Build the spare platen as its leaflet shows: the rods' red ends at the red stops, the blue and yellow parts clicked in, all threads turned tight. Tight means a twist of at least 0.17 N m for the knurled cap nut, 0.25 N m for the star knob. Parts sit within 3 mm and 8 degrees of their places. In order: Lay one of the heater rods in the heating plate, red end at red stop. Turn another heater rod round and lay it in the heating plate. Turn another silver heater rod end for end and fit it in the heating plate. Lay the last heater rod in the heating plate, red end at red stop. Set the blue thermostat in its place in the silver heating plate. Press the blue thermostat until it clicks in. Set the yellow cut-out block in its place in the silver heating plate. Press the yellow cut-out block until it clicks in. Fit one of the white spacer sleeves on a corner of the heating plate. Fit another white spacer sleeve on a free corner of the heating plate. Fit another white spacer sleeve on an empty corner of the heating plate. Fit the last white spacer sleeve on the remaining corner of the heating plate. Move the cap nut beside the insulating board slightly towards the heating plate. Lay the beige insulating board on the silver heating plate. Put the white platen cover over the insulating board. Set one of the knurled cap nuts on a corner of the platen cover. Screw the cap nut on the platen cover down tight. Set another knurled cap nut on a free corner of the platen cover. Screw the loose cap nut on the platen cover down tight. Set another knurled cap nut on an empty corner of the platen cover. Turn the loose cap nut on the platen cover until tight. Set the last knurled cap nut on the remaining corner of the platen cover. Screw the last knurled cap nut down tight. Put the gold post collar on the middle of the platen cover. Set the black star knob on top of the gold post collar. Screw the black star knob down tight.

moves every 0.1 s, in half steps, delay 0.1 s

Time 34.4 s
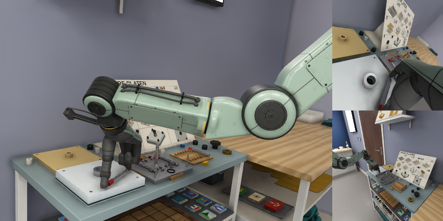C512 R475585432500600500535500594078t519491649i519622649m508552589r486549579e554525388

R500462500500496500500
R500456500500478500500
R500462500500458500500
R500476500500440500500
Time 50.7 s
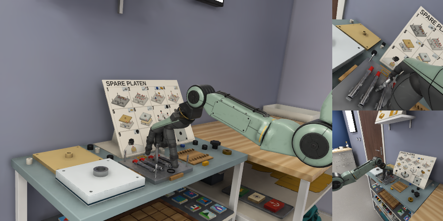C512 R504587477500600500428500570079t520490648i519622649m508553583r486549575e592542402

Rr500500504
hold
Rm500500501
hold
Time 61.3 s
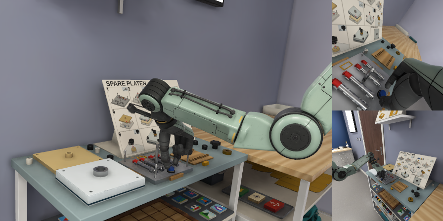C512 R513584461502600504562495578008t519537649i521575650m507552589r486548580e575537397

R502502501t500505500i501494500
R502502501500500497500t500504500i501494500
R500502500t500505500i501494500
R498502499t500505500i501494500
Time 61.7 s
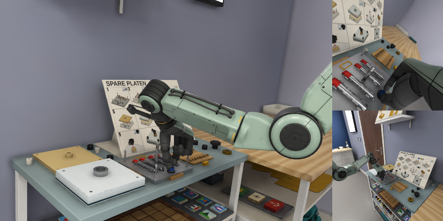C512 R514585461504600504562494578000t520542649i522568651m507552589r486548580e574536397

R500506500t500505500i501494500
R500510500t500505500
R500516500t500505500
R500522500t500504499i500495499
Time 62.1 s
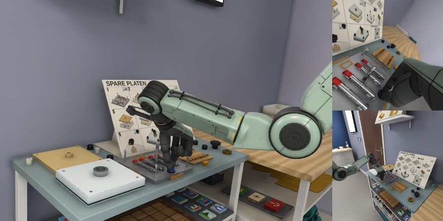C512 R513586461503600505562494578000t519546649i522564651m507552589r486548580e574536397

R502526501t501510497i501489497m501500498r500500498
R503530500t502514495i503485495m501500496r500500496
R503530500t502517494i503483493
R503528500m500500496r500500496
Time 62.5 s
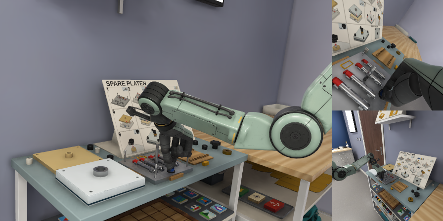C512 R513586461503600505562494578000t519548648i522563651m508552585r486548576e574536397

R502518501i502482493m500500496r500500497
R501508498t502514495r500500497
R501500498t502506497i502490496m500499500r500501500
R501494498t501493500i499505499m500500505r500500504
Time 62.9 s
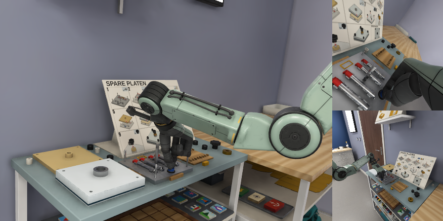C512 R513586461503600504562494578000t519550648i522563650m508552582r486548573e574536397

R501494498t501485501i498515500m500500507r500500506
Rt501485501i498516500r500500505
R500496500r500500503
hold
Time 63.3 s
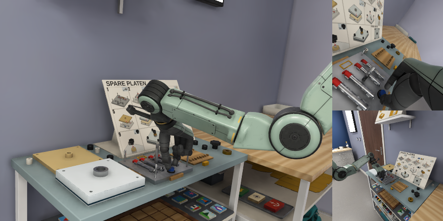C512 R514585461504600504562494578012t520534649i520578650m508552589r486548579e574536397

hold
hold
R500506500
R500512500t500502500i500498500
R500516500t500505500i501495500
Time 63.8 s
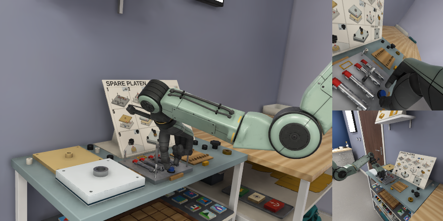C512 R514585461504600504562494578013t520533649i520579650m508552589r486548580e574536397

R500516500
Rt500504500i501495500
Rt499504500i500495500
Ri499500500
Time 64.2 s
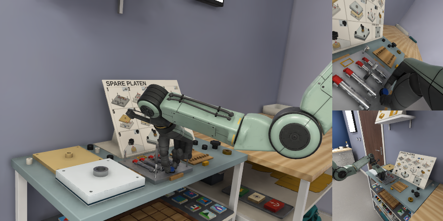C512 R514588461504600504562494578006t520538649i521575650m508552589r486548580e575536397

Rt500502499i500496499
Rt501507498i502491497m500500498r500500498
Rt501513496i502485495m500500496r500500496
Rt501514496i502484495
R500498500i502485495m500500496r500500496
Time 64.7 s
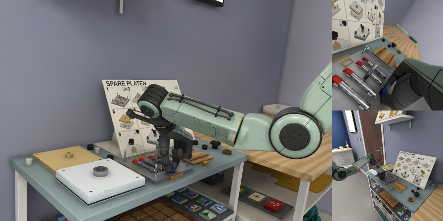C512 R514588461504600504562494578004t520540648i521573650m508552586r487548577e575536397

R500496500m500500496r500500497
Rt501514495m500500496r500500497
R500496500m500500496r500501497
hold
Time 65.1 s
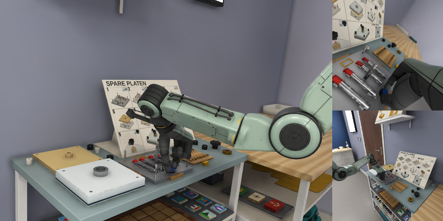C512 R514588461504600504562494578004t520540648i521572650m508552582r487548573e575536397

Rm500500496r500501497
hold
Rt501511497i502489497
Rt500504499i500496499m500500501r500500501
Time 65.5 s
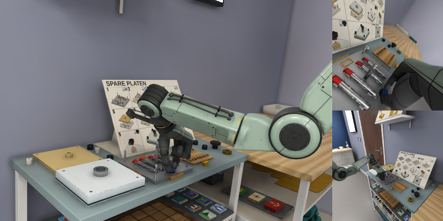C512 R514588461504600504562494578004t520540648i521573650m509552577r486550570e575536397

R500498500t500499500i500501500m500500502
hold
R501496498t500501500i500499500
R501484498t500501500i500499500
R502470501t500499500i500501500
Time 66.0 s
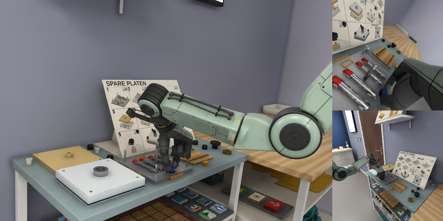C512 R514586461504600504562494578005t519539648i521574650m509552579r486550571e575536397

R507452507t500494500i499506500m500500503r500499502
R518444516500502500500t500490500i499509500m500501504r500499505
R537450534t500491500i499509499m499501505r500499506
R554462551500504500500m499501504r500500506
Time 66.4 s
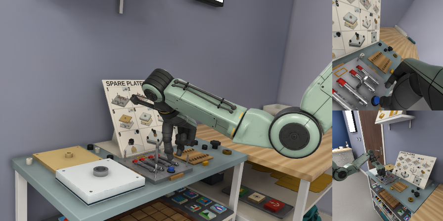C512 R519574466503600504563495577019t519529648i520583650m508553584r487548576e576537399

R569472565500504500500i499503500r500500504
R578480573500504500500m500500503
R579494574500504500500
R576508569501504498500m500500502
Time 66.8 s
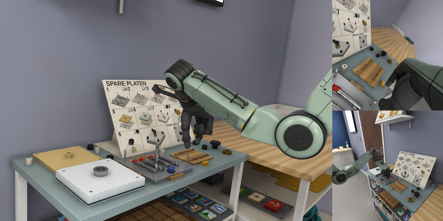C512 R536571482503600503565496576022t519528648i520585650m508553587r487548579e583539404

R561522556501504498500m500500502
R542534540
R525550523501502498500m500500502
R513558512
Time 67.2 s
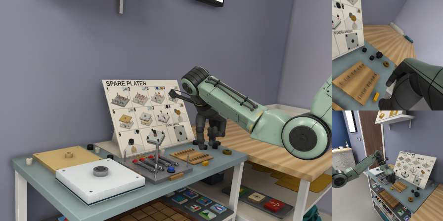C512 R545578490503600503567495574022t519528648i520585650m508553589r487548579e588540406

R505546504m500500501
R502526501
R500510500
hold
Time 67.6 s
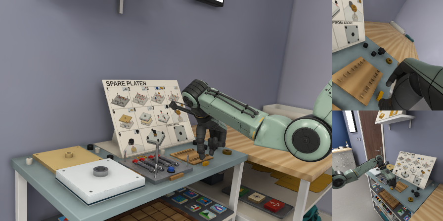C512 R546585490504600504567495574022t519528648i520585650m508553589r487548579e589540405

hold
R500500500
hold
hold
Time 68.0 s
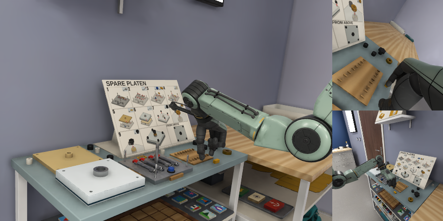C512 R545585490504600504567495574022t519528648i520585650m508553589r487548579e589540405

R503484502
R508472506500502500500
R524474518500504500500
R541484529500504500500
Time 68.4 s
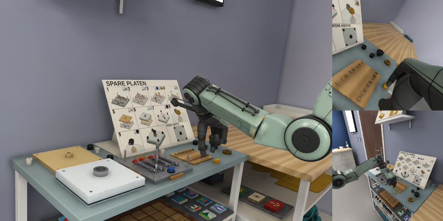C512 R548581492504600504568495573022t519528648i520585650m508553589r487548579e590540406

R546502536500506500500
R543518533500506500500
R526524519
R511522505
